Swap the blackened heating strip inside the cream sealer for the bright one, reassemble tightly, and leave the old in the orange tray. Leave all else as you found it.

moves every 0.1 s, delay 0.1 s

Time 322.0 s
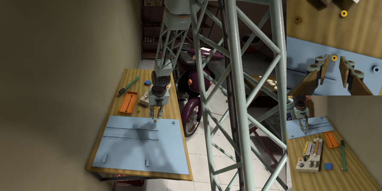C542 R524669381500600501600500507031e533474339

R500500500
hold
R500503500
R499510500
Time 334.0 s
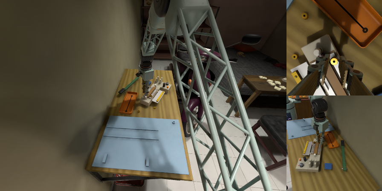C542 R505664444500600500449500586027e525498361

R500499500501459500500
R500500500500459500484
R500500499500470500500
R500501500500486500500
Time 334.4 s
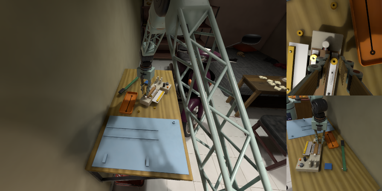C542 R505664444500600500409500541027e525498361

hold
R500499500500500500500
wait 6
R500498500
hold
hold
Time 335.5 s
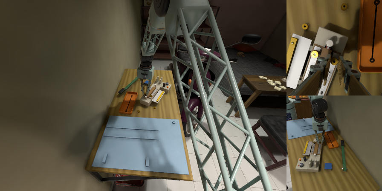C542 R505664444500600500404500529020e525498361

R500498500500517500500
R500498500500535500500
R500498500500542500500
R500498500500541500500
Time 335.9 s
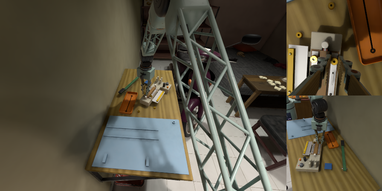C542 R505664444500600500419500559020e525498361

R500498500500541500500
R500498500500542500500
R500498500500542500500
R500498500500541500500
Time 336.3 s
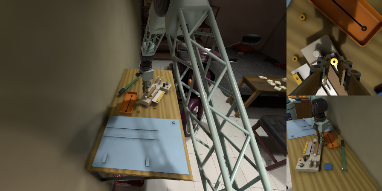C542 R505664444500600500469500595020e525498361

R500498500500541500500
R500498500500542500500
R500498500500542500500
R500498500500542500500
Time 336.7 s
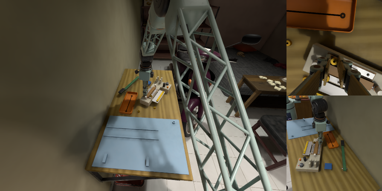C542 R505664444500600500530500595020e525498361

R500498500500542500500
R500498500500541500500
R500498500500541500500
R500498500500542500500
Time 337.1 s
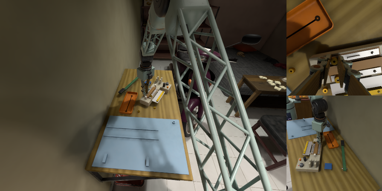C542 R505664444500600500580500560020e525498361

R500498500500542500500
R500498500500541500500
R500498500500541500500
R500498500500541500500
